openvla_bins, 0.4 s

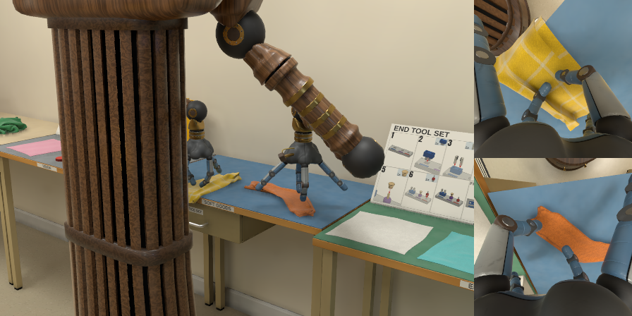R 219 116 1862, 0 97 25, -2 -25 97, 66, tips 0 -43 178, 146 0 158, 0 43 179, -146 0 158. L -153 97 2134, 0 97 26, -83 -15 54, 19, tips 0 20 177, 142 0 162, 0 -19 176, -143 0 160. Base. Camera 795, 0 -97 -26

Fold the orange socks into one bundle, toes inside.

128 128 128 128 128 128 86 128 128 128 128 128 128 128 128 128 128 128 128 120 130 134 128 128 128 7 128 124 125 122 128 132 128 135 125 133 128 132 128 128 128
